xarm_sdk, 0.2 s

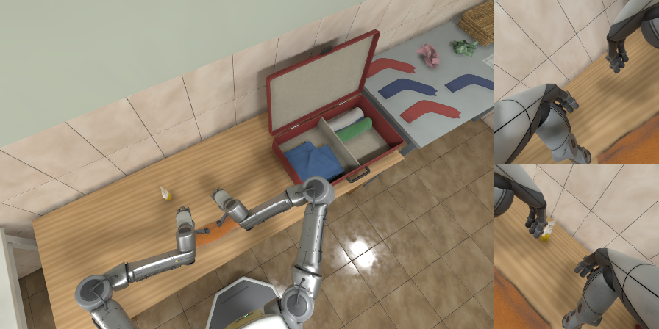R 599 -179 198, 1 1 -100, 99 13 1, 82, tips 11 2 134, 25 100 135, 6 100 135, -11 101 131. L 599 -12 197, 2 0 -100, -99 12 -1, 82, tips 11 -2 134, 24 -100 135, 7 -100 136, -12 -101 131. Base. Camera 252 -113 1459, 34 -21 -92, -50 -86 1
right.set_servo_cartesian([598.9, -178.9, 198.3, 179.2, -0.3, 97.3])
right.set_gripper_position(673)
right.move_thumb(10.7, 2.1, 133.8)
right.move_index(24.8, 100.4, 135.4)
right.move_middle(6.4, 100.4, 135.2)
right.move_ring(-11.4, 101.1, 131.5)
left.set_servo_cartesian([599.3, -11.7, 196.8, -179.1, 0.2, -96.7])
left.set_gripper_position(669)
left.move_thumb(10.7, -2.3, 133.8)
left.move_index(24.5, -99.9, 135.1)
left.move_middle(6.7, -100.3, 135.6)
left.move_ring(-11.6, -101.0, 131.4)
base.move(0.0, 0.0, 0.0)

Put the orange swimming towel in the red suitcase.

right.set_servo_cartesian([577.4, -177.8, 178.3, 178.7, 0.1, 96.3])
right.set_gripper_position(822)
right.move_thumb(8.7, -8.9, 133.8)
right.move_index(24.8, 109.4, 135.4)
right.move_middle(6.4, 110.4, 135.2)
right.move_ring(-11.4, 111.1, 131.5)
left.set_servo_cartesian([581.9, -10.9, 176.9, -178.6, 0.0, -97.7])
left.set_gripper_position(824)
left.move_thumb(8.7, 8.7, 133.8)
left.move_index(24.5, -110.9, 135.1)
left.move_middle(6.7, -110.3, 135.6)
left.move_ring(-11.6, -111.0, 131.4)
base.move(0.0, 0.1, 0.0)
